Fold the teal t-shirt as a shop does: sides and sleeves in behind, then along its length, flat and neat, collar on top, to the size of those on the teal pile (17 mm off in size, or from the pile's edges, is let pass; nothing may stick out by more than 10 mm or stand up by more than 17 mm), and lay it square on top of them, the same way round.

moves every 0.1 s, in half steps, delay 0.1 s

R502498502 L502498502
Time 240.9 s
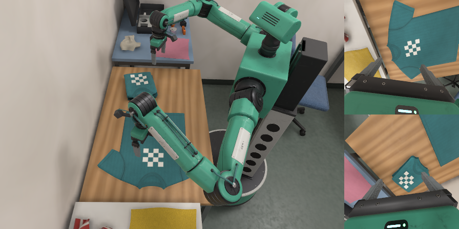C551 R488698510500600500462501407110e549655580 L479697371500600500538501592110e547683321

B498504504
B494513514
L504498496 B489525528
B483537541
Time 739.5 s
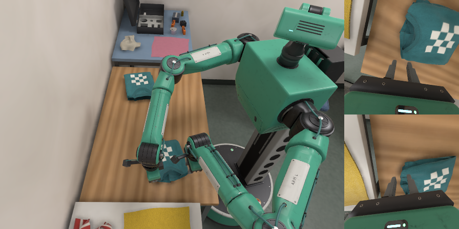C551 R490738355507599509474493596030e504659439 L525738364493600505475493597029e569663281

hold
hold
hold
R481502521498500500503 L509502526498500500503e478496513
R459504539496500502506 L518506547496500498506
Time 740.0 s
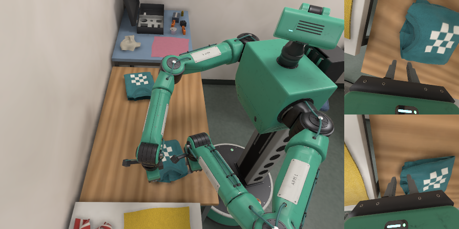C551 R490738355507599509474493596030e504659439 L525738364493600505475493597029e569663281

R450510550494500502500 L518510555494500498500
R457514544492500502500e481502537 L518514549494500498509
R469520531494500500500 L515518537496500500500
R477520521494500500504 L513522526496500500507
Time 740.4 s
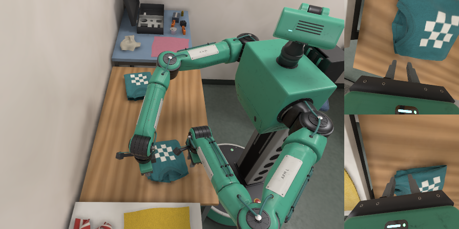C551 R481740363506600505475496597036e500659447 L528740374494600502475497597033e560664288

R484524513 L509526516496500498500
R492530510496500502500 L504530510496500498500
R498540504 L502538506
R500544502 L504544504
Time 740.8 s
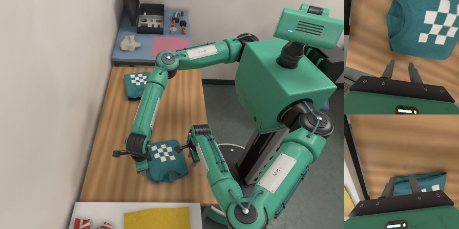C551 R477746366506600502475499597040e499662450 L530746377495600499475500597040e556668292

R502536500 L502536502e498516504
R502522502 L500522500
R502512504 L500512502
R504512504 L502510504
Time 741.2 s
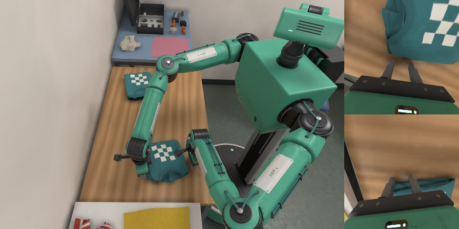C551 R477753366505600502475500597040e500667449 L530753377495600499475500597040e555671293

R508506504 L498506502
R512500506 L494502500
R514496506 L494498500
R514496506 L494496500
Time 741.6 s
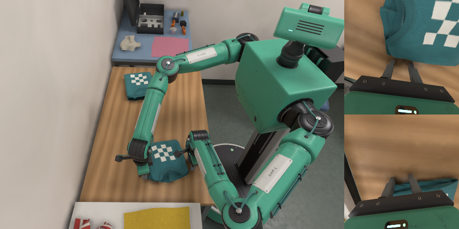C551 R478755366505600502475500597040e500668450 L530755378495600499475500597040e555673294

R516498505 L494498500
R514498506 L494498498
R516498505 L494498500
R514498506 L494498500
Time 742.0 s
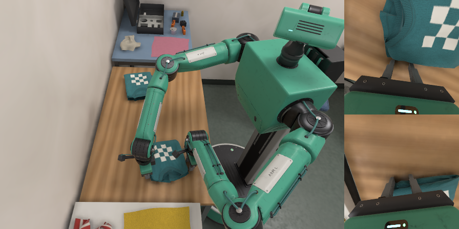C551 R480755367505600502475500597040e499667451 L528755377495600499475500597040e555672294

hold
R504498504
hold
hold
hold
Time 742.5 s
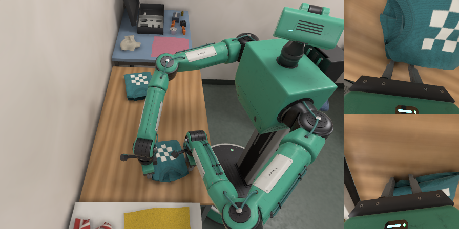C551 R483755368505600502475500597040e499666452 L527755377495600499475500597040e555672294

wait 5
R486492498 L512494506
R474486495 L522486507
R476472497 L522472507
R486460498 L514462504
